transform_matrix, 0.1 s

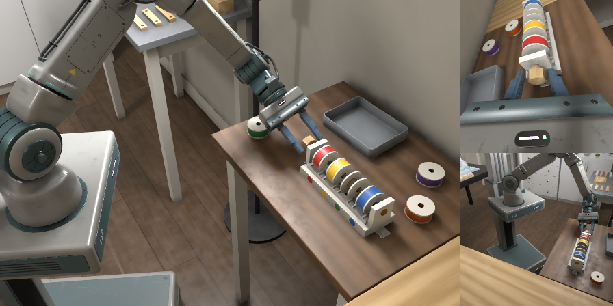R 627 142 838, 53 -68 -51, -85 -44 -30, 43. Camera 437 -685 1591, 1 73 -68, 100 -5 -4
matrix: 0.013 -0.847 0.531 0.627 -0.590 -0.435 -0.680 0.142 0.807 -0.304 -0.506 0.838; gripper: 0.043

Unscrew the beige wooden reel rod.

matrix: -0.217 -0.704 0.676 0.627 -0.714 -0.357 -0.602 0.142 0.665 -0.614 -0.425 0.837
